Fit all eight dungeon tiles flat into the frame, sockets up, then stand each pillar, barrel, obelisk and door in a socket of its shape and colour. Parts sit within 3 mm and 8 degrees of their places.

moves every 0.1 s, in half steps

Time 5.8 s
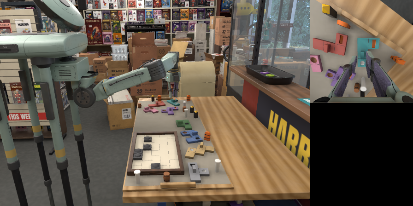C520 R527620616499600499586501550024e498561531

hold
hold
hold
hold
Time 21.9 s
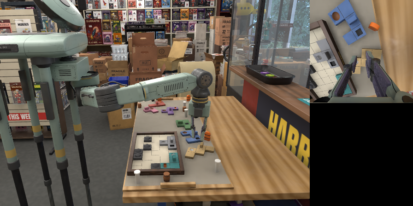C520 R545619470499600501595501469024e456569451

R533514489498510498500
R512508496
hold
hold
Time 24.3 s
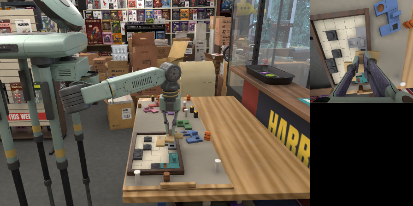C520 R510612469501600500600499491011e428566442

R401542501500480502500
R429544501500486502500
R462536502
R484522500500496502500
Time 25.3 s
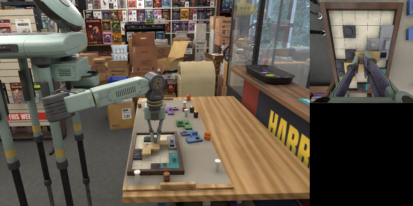C520 R497620469500600500600500500011e413572439

R500506500
R500510500
R500510500
R500510500
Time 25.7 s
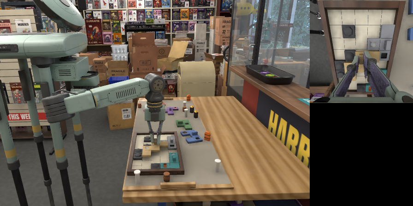C520 R497622469500600500600500500011e413573439

R500510500
R500510500
R500510500
R500508500
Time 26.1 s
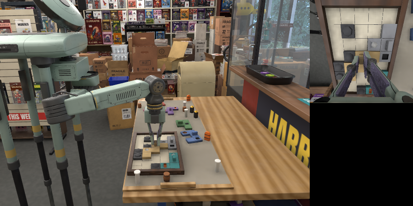C520 R497624469500600500600500500011e413574439

R500508500
hold
hold
R500502500500500500510
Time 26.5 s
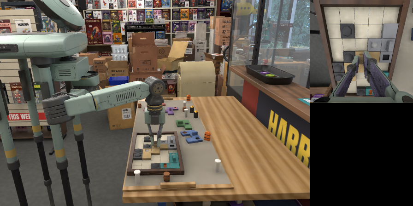C520 R497625469500600500600500500011e413574439

R500502500500500500507
hold
hold
R500498500
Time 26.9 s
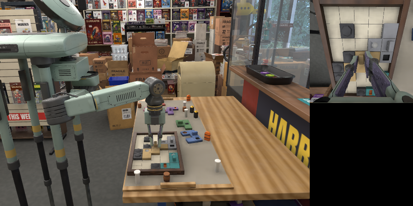C520 R497625469500600500600500500018e413575439

R500488500
R498476502
R500464510500504500500
R498462525500508500506
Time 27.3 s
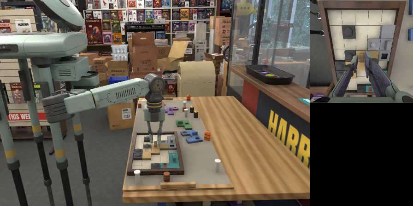C520 R497621470500600500600500499018e413572439

R495474557500516500500
R490490591500524500500
R486498620500532500500
R484500634502536500500
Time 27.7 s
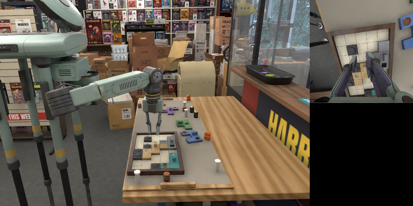C520 R496618487500600499599500483024e418567440

R483500640502538500500
R485500640502538500500
R486500644502538500500e600472533
R485500642502538502500e613488537
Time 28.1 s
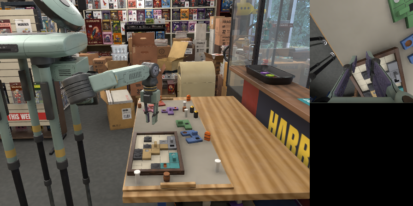C520 R492618515500600499591499458024e434558446

R484500644502538502500e629502547
R485500640502538500500e631506561
R484502644502540500500e633502579
R485506642502540500500e629506591
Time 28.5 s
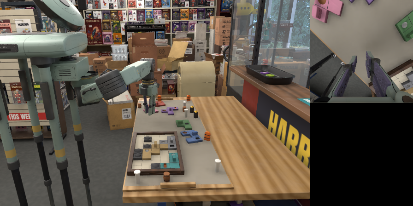C520 R489618544500600499576499435024e461557459

R485508640502538500500e624510609
R485508638502538500500e611512617
R485508630502536500500e591502618
R489508613502532500500e575516608
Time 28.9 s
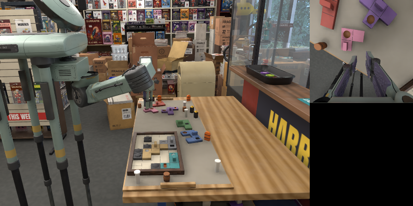C520 R486619569500600499559499419024e484558482

R494506578502522500500e550520575
R496504543502512500500
R498500516
hold
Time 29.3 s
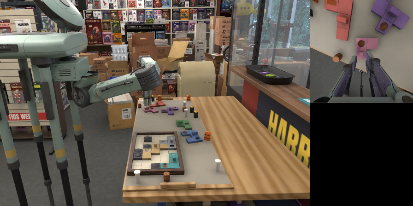C520 R484620583500600499548500412024e491560493

R502500500
hold
hold
hold
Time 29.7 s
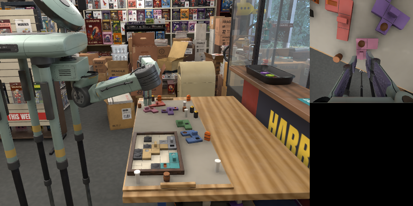C520 R484620583500600500548500412024e491560493

R500510500
R500520498
R500532498
R502534500500500500476
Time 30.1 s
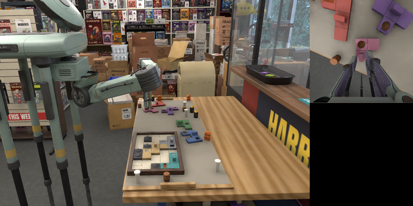C520 R484625583500600500548500412024e491562493

R500526500
R500512500
hold
hold
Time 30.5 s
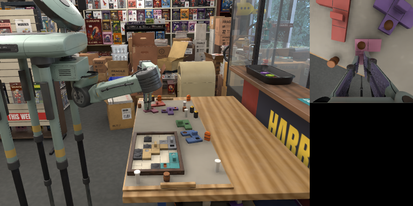C520 R485627583500600500548500412011e492563493

hold
hold
R500486500
R501468494500498500500
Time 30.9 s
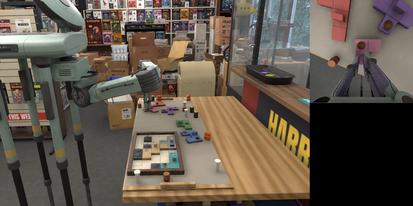C520 R485625583500600500548500412011e492563493

R508450471500492500500
R513444441500482500500
R522448406500470500500
R528460376500460500500e439538390
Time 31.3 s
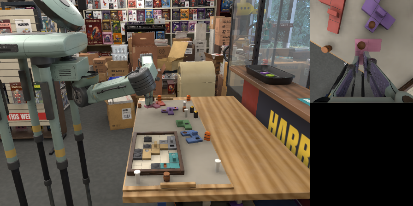C520 R488615569500600501560500420011e485562481

R533478359498454500500e421542381
R534492351498452500500e401528384
R534500353498452500500e385504396
R533502355498452500500e377492412
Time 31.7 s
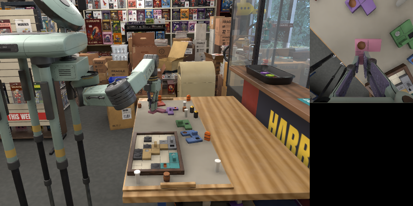C520 R495613539500600501583501445011e466568458

R534508353498452500500e382500427
R534512349498452500500e384498441
R534520353498454498500e400516453
R533524355498454498500e412516465
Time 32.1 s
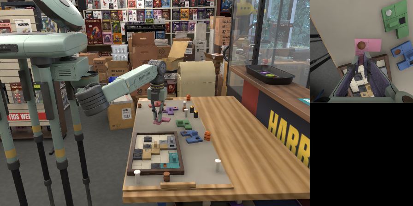C520 R501616509500600501597500475011e443569445

R532528364498456498500e425512475
R527524385498462500500e449514484
R520518420498474500500e472516490
R513510455498484498500
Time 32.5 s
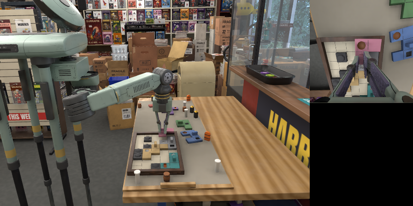C520 R506620489499600501600501496011e431573441

R505504483
hold
hold
hold
R500502502
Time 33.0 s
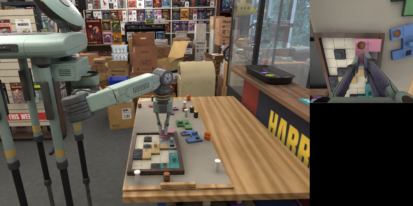C520 R506620487500600500600500499011e430573441

R500506502
R500508502
R500510502
R500510500
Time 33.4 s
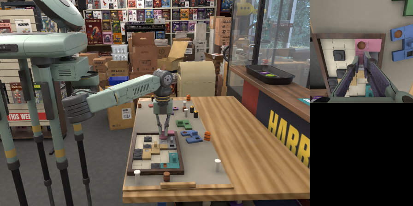C520 R506622488500600500600500499011e430574440

R500510500
R500510500
R500510500
R500508500
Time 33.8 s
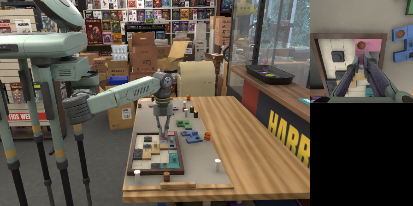C520 R506624487500600499600500499011e430575440

R500508500
R500508500
hold
hold
R500500500
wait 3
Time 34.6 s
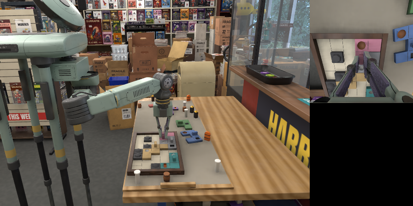C520 R506625487500600500600500499011e430575440

R500500500500500500510
R500500500500500500507
hold
hold
R500496500
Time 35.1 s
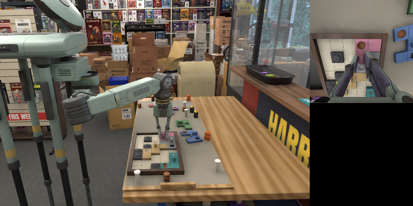C520 R506625487500600500600500499018e430575440

R500486500
R500474500
R500464500
R502466510500500500506
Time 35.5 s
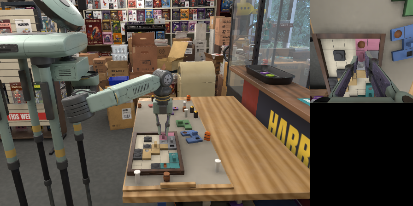C520 R506622488500600500600500499018e430573441

R505478536
R510492567
R515498601500498502500
R519500625
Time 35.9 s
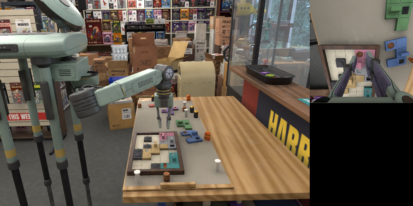C520 R508618497500600500600500499024e439570444

R521500636500498500500
R521502638
R521502640
R521502640
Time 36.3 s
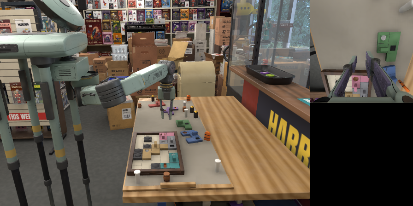C520 R512618528500600499600500501024e460565455

R522502642502498500500
R521504638
R521506640
R521508636
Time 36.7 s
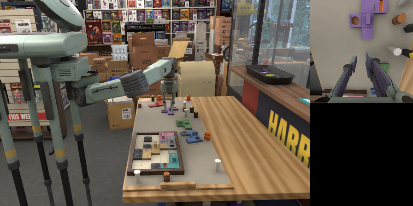C520 R517619557499600499600501502024e480561475

R519508625502498498500
R517508601
R512506563
R507504531
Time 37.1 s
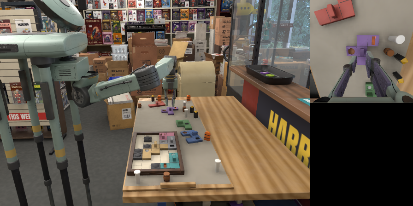C520 R520620578500600499600500503024e491561492

R503502510
hold
hold
hold
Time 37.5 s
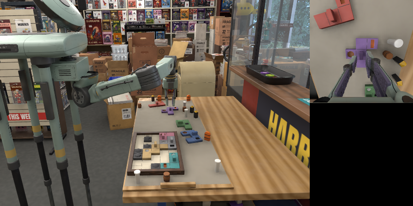C520 R520620579500600500600500503024e491561493

R500508498
R500518500
R500530500
R500534500500500500476
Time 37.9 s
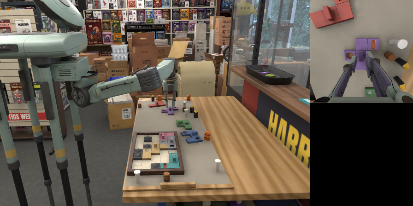C520 R520624579500600500600500503024e492563493

R500526500
R500512500
R500504500
hold
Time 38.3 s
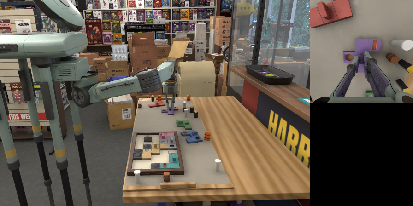C520 R520627579500600500600500502012e492564493

hold
R500484498
R499468492
R497448470
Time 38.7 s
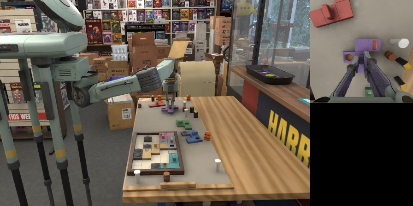C520 R520623578500600500600500503011e491563493

R493438440
R489436403
R487444375
R484466357
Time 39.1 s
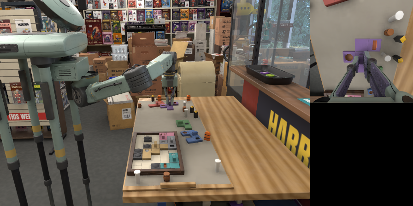C520 R518611557501600500600499503011e482558478

R483484349498502502500
R483498351
R484500353
R483502351
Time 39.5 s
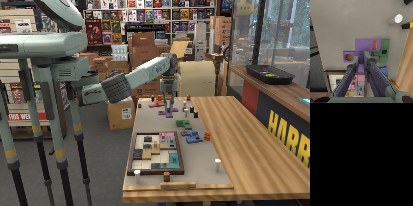C520 R515610527500600500600500502011e462562458

R483502351500502500500
R485502349
R485500349e394502455
R483500351e400492469
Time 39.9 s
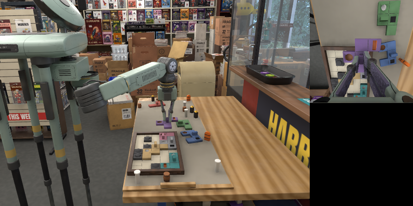C520 R512610500500600501600500501011e441566445

R483502351e411502475
R483510349498502500500e420518478
R484518353e427498489
R486526367e443494495
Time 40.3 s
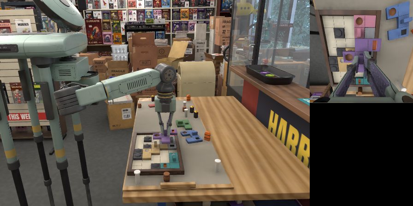C520 R508613466500600501600500500011e424567441

R488530380e457506494
R494534420
R497532456
R500522484
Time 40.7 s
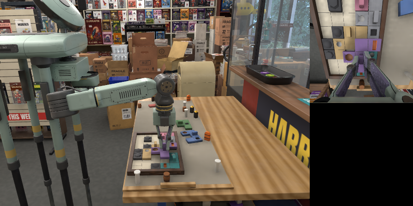C520 R506619452500600500600500500011e418569440

R499512496
R500506500
hold
hold
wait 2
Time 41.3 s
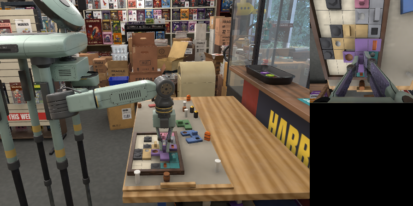C520 R506620451500600500600500500011e417570439

R500504502
R500508502500502500500
R500510500
R500510500
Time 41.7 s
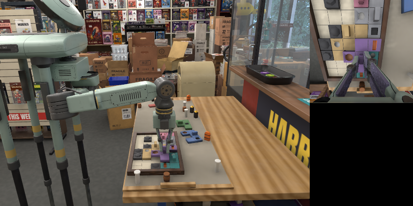C520 R506622451500600500600500499011e417571439

R500510500
R500510500
R500508500
R500508500
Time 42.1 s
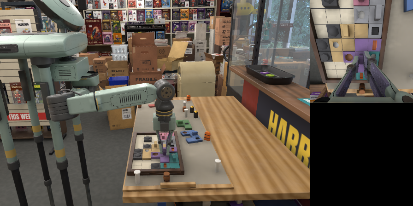C520 R506624451500600500600500499011e417572439

R500510500
R500508500
hold
hold
R500502500500500500510
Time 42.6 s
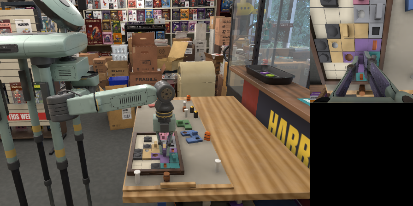C520 R506625451500600500600500499011e417573439

R500502500500500500507
hold
hold
R500492500
